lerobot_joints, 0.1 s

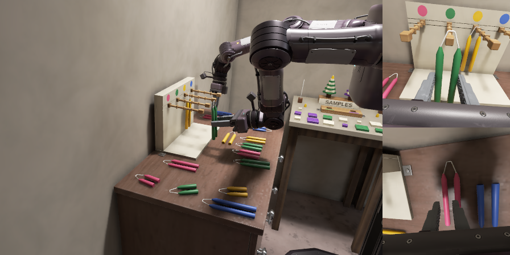R joints 92 24 -129 43 -52 38 -59, 656 -269 58, 4 23 -97, 1 -97 -23, 21. L joints 91 13 -134 105 -21 -86 -27, 555 36 117, 97 0 -24, 0 -100 0, 39. Torso joints 790. Base. Camera 301 953 501, 33 -86 -40, -93 -37 3
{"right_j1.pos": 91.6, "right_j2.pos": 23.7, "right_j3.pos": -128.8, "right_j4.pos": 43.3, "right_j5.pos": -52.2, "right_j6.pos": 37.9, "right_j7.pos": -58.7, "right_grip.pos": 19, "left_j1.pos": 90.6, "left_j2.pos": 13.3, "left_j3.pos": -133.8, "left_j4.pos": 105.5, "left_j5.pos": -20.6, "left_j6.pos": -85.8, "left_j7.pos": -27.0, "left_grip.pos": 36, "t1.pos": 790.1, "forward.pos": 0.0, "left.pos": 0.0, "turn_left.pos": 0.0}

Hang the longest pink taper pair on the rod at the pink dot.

{"right_j1.pos": 90.1, "right_j2.pos": 22.7, "right_j3.pos": -128.5, "right_j4.pos": 42.0, "right_j5.pos": -51.4, "right_j6.pos": 37.7, "right_j7.pos": -58.0, "right_grip.pos": 19, "left_j1.pos": 91.0, "left_j2.pos": 13.2, "left_j3.pos": -133.6, "left_j4.pos": 104.5, "left_j5.pos": -20.7, "left_j6.pos": -84.6, "left_j7.pos": -27.1, "left_grip.pos": 27, "t1.pos": 790.0, "forward.pos": 0.0, "left.pos": 0.0, "turn_left.pos": 0.0}
